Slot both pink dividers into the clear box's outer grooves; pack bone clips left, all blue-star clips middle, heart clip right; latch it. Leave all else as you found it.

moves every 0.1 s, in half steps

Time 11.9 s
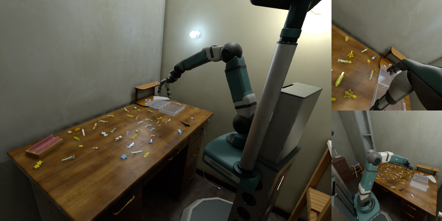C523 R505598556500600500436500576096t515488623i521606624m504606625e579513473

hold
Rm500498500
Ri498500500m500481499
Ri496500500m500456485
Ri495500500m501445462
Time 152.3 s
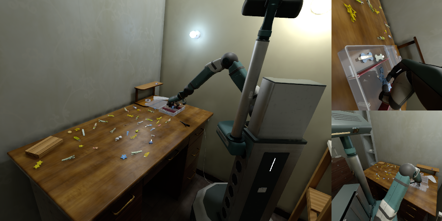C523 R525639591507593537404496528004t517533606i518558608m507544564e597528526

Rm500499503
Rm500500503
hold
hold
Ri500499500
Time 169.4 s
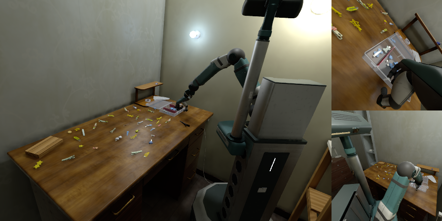C523 R544639577523597499417520552016t517526607i517569608m506544574e604521521

R515500493499498498500i500499500
R504498499
R495496504
R491488505
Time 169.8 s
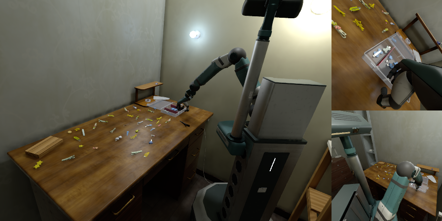C523 R545638576524597499417521551015t517526607i517568608m506544574e605520521

R488476508
R478466511503500503500
R463464518502500506500
R440476528505500509500
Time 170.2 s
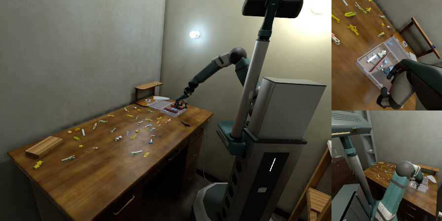C523 R540633579522598500416519552015t517526607i517568608m506544574e605520520

R420492536508500512500
R412502541509500513500
R409504541507500515500
R409504541509500516500
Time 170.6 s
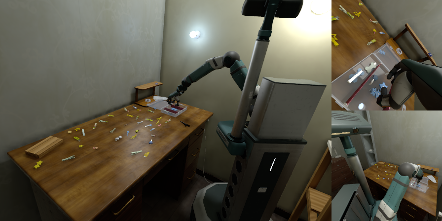C523 R523632587514599504415510552015t517526607i517568608m506544574e597527525

R409504541509500516500
R412504541509502516500
R409504541507502515500
R409504541507500515500
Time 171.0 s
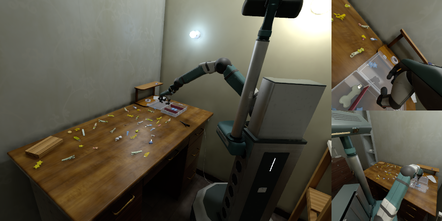C523 R504633595504599509415498553015t517526607i517568608m506544574e589538529

R411504544506500513500
R418504546505500509500
R426506542
R443506532
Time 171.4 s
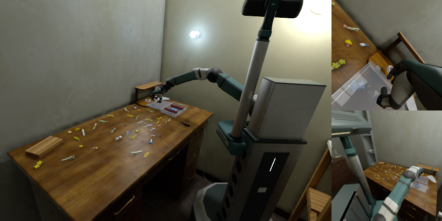C523 R487633604498599512415492553015t517526607i517568608m506544574e580554534

R464504520
R481500511
R490500506501500502500
R494500505
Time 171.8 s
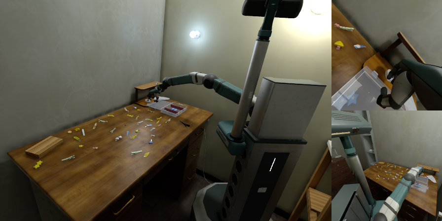C523 R482634607498599512415492553015t517526607i517568608m506544574e577564536

R497500503
R498500501
hold
hold
hold
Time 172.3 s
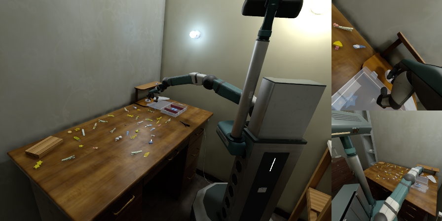C523 R481634608498599512415491553015t517526607i517568608m506544574e577565536

R497502503t501505500i501495500
R494506505
R492514506i500495500
R494518505i500497500
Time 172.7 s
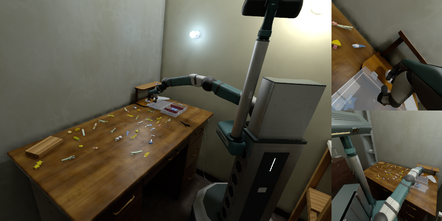C523 R480636609498599512415492553008t518530607i518563608m506544574e576568537

R497518503t500501500
R498514501t499502500
R500512500t500500499i501497499m500500499
R500508500t500501500i500499500m501500500
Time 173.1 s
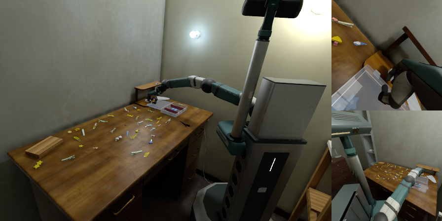C523 R480639609498599512415492553006t518532606i518561608m506544574e576571537

R500504500t500501499i500498499
Rt500501500i500501500m500500501
hold
hold
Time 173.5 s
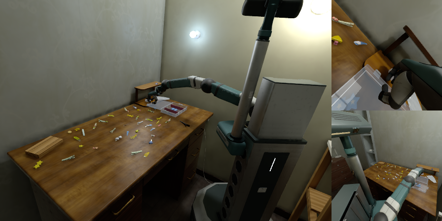C523 R480639609498599512415491553005t518533606i518562608m506543574e576571537

Rt500504500i500495500
Ri500495500
Ri500495500
Rt500502500i501495500
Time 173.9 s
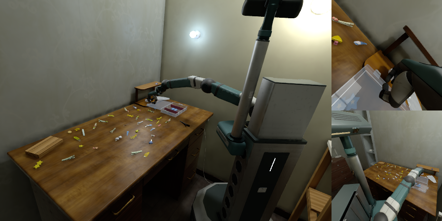C523 R480639609498599512415491553000t518536606i518557608m506543574e576571537

Ri501495500
Rt500497500i501495500
Rt500499499i500499499
Rt500503498i500497498m500500497
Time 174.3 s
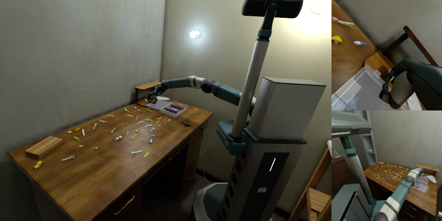C523 R480639609498599512415491553000t518536606i519553608m506543574e576571537

R502494499501500502500
R503486497503500503500m500500497
R509474495504500505500m500500497
R518468490505500506500i500498499m500500497
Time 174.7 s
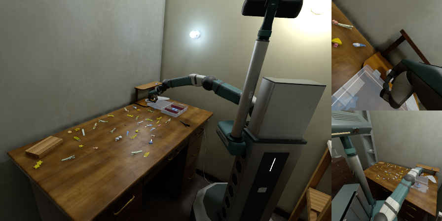C523 R481636608495599514416488552000t518538605i519552607m506544570e577566536

R533456480509500511500t500503499m500500497
R552444469514500517500m500500497
R563442462518502521500i500497499m500500497
R563450462521502527500m500500497
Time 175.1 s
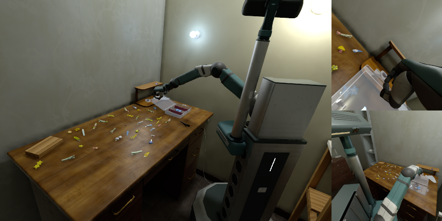C523 R491625603482595525419472551000t518538606i519552608m506544566e585543531

R554462465522502529500m500501498
R548464470522502529500i501497498
R540464476522502529500
R531464481522502529500
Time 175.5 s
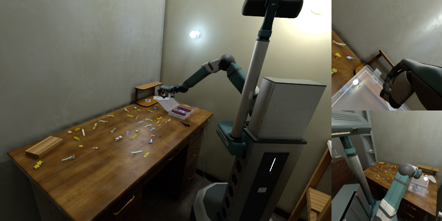C523 R499617597463584540428447545000t518538606i520552608m506545565e593531525

R528468484522502532500
R528470484522502532500
R531472481522502532500
R531474481522502532500
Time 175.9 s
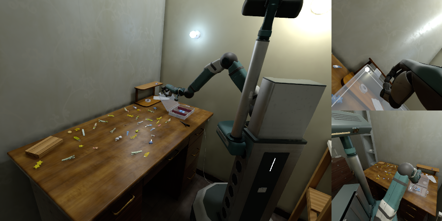C523 R504610594447567552443426536000t518538606i520552607m506545565e595528523

R533476480522502532500
R533478480522500532500
R534482479520500533500
R536486477520500533500
